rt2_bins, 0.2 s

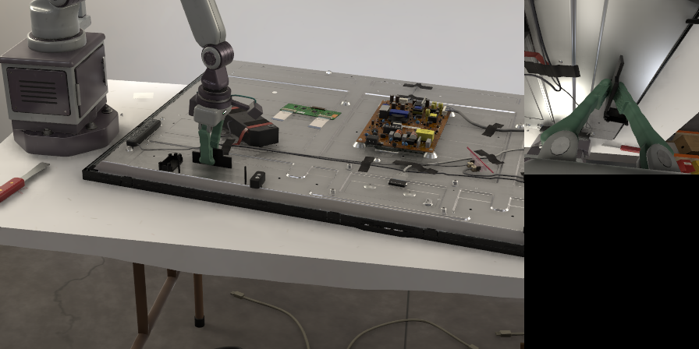R 376 -173 61, -11 3 -99, -17 -99 -1, 3. Camera 772 -1705 809, -17 88 -45, 98 18 0

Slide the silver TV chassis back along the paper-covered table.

0 131 120 128 128 128 128 255
